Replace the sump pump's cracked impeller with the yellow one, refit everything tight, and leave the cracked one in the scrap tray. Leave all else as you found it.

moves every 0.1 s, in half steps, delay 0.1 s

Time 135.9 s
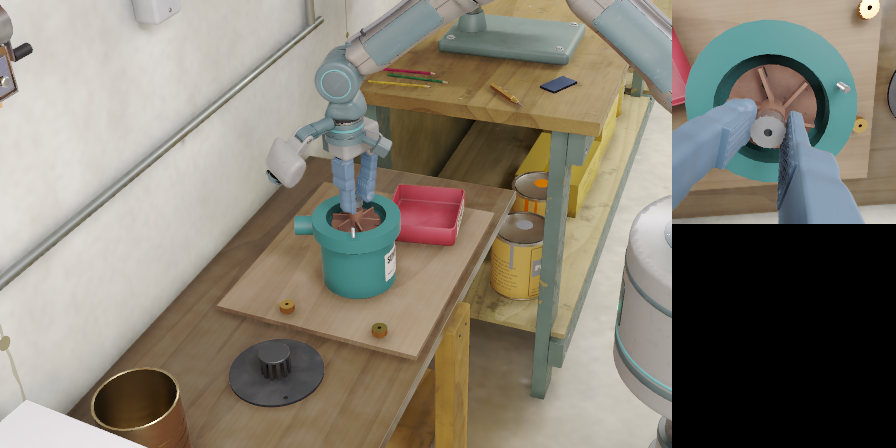C534 R494709579499600500434500425024e573594559

R512496495499386499500
R514496496499386499500
R514496499499388499500
R514496502499388499500
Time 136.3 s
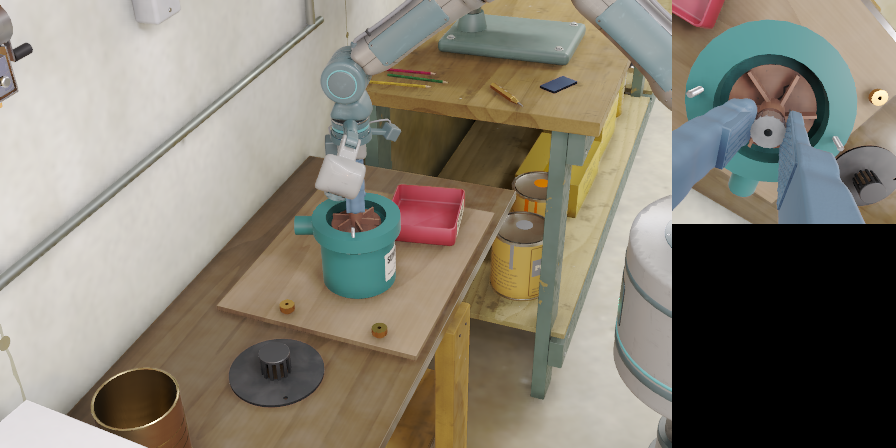C534 R497709579499600500519500402024e575592558

R513496504499386499500
R512496505500386497500
R510494507500386497500
R509492508499390499500
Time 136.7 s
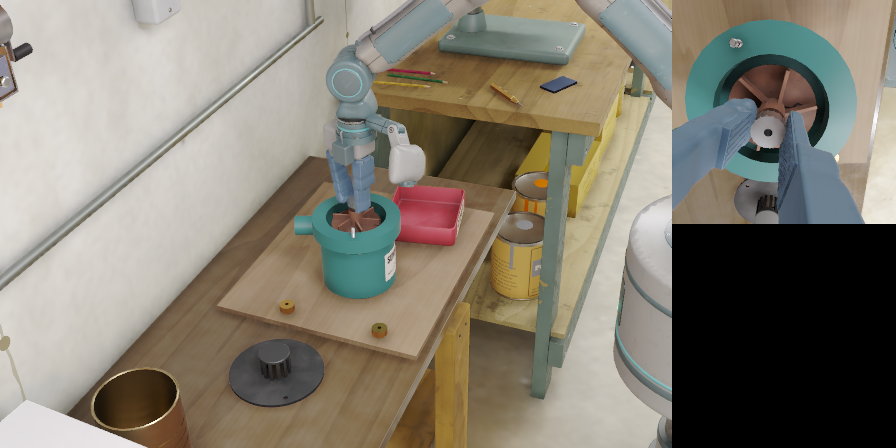C534 R499709580499600500579501439024e576592558

R507490507499406499500
R504488504499426499500
R504488501499456499500
hold
